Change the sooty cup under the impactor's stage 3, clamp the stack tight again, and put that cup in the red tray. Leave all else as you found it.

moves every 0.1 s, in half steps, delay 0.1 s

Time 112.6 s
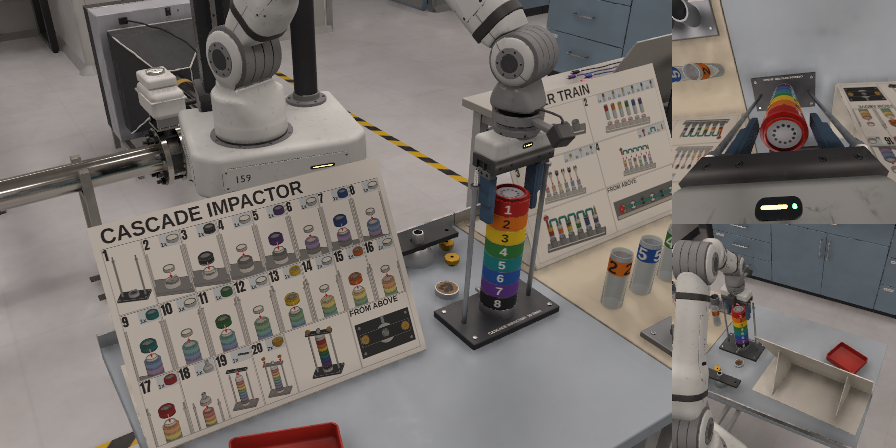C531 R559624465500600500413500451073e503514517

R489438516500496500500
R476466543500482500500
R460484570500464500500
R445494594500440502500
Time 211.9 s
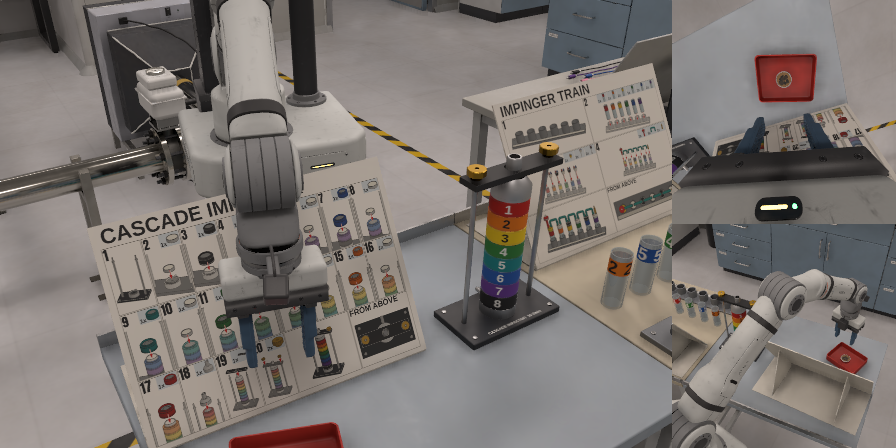C531 R479634398500600500403500476055e467532480

hold
hold
hold
hold
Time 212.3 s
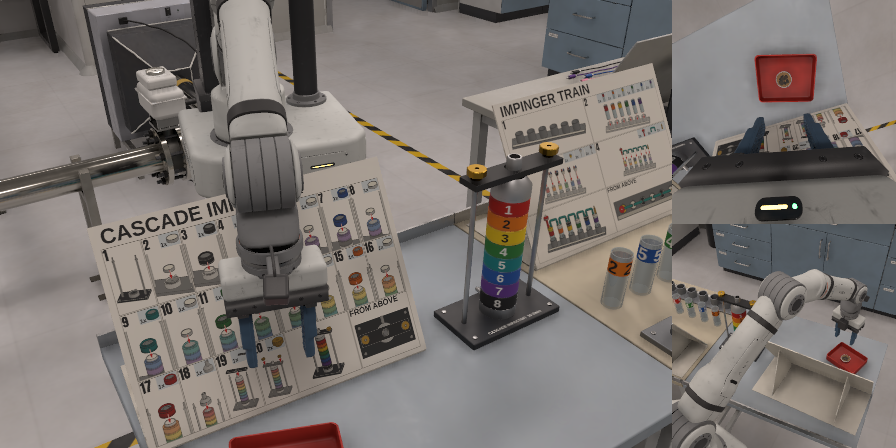C531 R479634398500600500403500476055e467532480

done
